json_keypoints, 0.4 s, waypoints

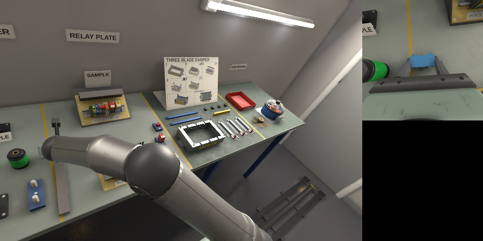R 666 370 23, 64 -2 -77, -3 -100 0, 57. Camera 95 368 696, 54 -55 -64, -51 -82 26
{"arm": {"points": [589.1, 372.8, 114.7, 667.1, 409.0, 22.5, 665.0, 331.7, 22.8]}}

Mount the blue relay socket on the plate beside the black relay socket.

{"arm": {"points": [579.9, 340.9, 198.1, 655.0, 380.1, 106.6, 647.7, 313.8, 97.0]}}
